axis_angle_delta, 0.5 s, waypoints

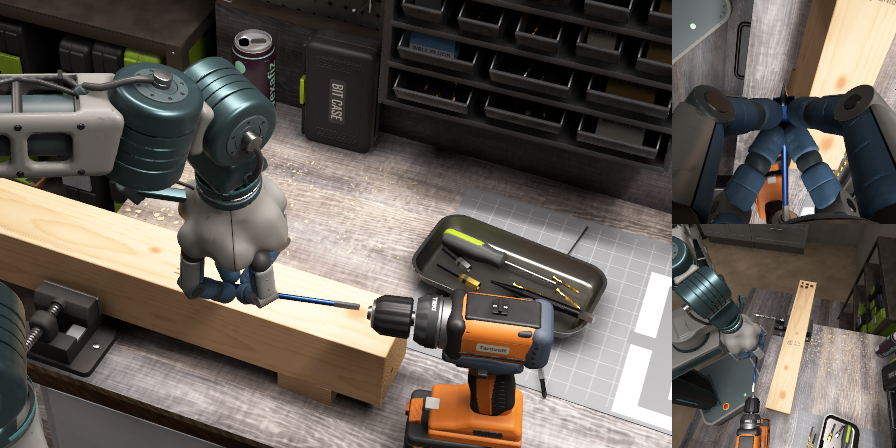R 254 -273 237, 17 -10 -98, 18 -98 13, 8, tips 0 -15 156, 16 0 157, 0 12 158, -12 0 156. Camera -509 -4 1062, 66 -33 -68, -41 -91 3

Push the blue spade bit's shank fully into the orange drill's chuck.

position: 0.0 0.0 -0.2; rotation: -0.30 -0.88 0.38 0.2; gripper: 0.0; thumb: 0.0 1.2 -0.6; index: -1.9 0.0 -1.1; middle: 0.0 -2.2 -1.3; ring: 1.7 0.0 -1.0
